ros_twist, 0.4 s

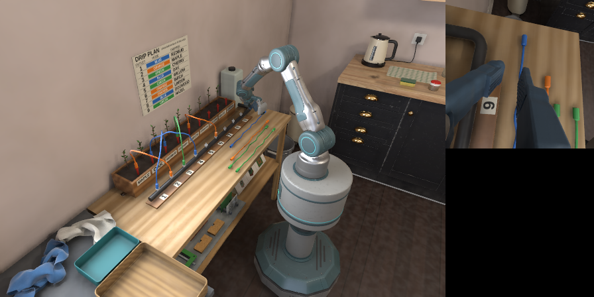R 388 -476 85, -26 -56 -79, -90 43 -1, 24. Base. Camera 170 1177 1001, 21 -78 -60, -97 -25 -1

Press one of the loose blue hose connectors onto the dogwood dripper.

twist: {linear: {x: -0.080, y: -0.168, z: -0.006}, angular: {x: -0.49, y: 0.37, z: 0.24}}
gripper: {position: 0.024}
cmd_vel: {linear: {x: 0.000, y: 0.000}, angular: {z: 0.000}}
